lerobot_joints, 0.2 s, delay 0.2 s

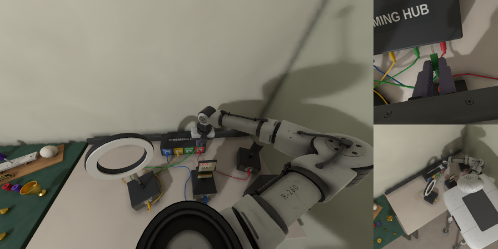R joints 67 103 -101 120 95 -67 43, 675 -49 135, 9 8 -99, 13 -99 -7, 11. Torso joints 680. Base. Camera 252 3 695, 72 3 -70, 4 -100 0
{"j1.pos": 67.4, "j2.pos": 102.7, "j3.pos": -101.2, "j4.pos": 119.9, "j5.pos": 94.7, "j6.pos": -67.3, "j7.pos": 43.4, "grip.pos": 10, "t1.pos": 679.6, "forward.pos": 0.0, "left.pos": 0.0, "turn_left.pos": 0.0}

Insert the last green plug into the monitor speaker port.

{"j1.pos": 81.5, "j2.pos": 102.9, "j3.pos": -102.8, "j4.pos": 121.8, "j5.pos": 93.3, "j6.pos": -65.6, "j7.pos": 31.0, "grip.pos": 0, "t1.pos": 679.6, "forward.pos": 0.0, "left.pos": 0.0, "turn_left.pos": 0.0}
